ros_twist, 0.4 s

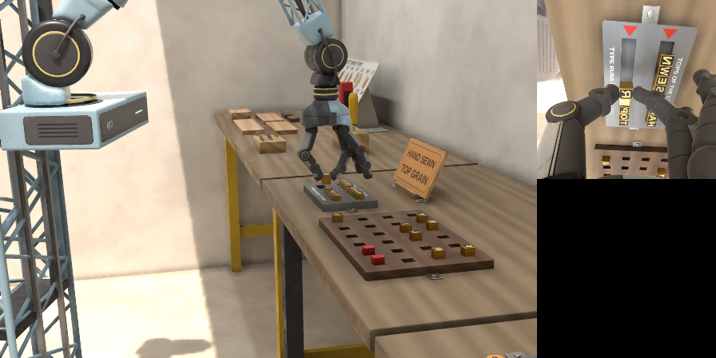R 615 205 53, 0 -1 -100, 96 28 0, 15, tips 0 -21 176, 30 96 176, 0 18 178, -30 94 176. Camera 630 -1322 402, -10 97 -23, 99 10 -3

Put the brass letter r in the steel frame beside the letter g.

twist: {linear: {x: 0.001, y: -0.004, z: -0.027}, angular: {x: 0.00, y: 0.00, z: 0.00}}
gripper: {position: 0.000}
thumb: {thumb_x: 0.000, thumb_y: 0.000, thumb_z: 0.000}
index: {index_x: 0.000, index_y: 0.000, index_z: 0.000}
middle: {middle_x: 0.000, middle_y: 0.000, middle_z: 0.000}
ring: {ring_x: 0.000, ring_y: 0.000, ring_z: 0.000}
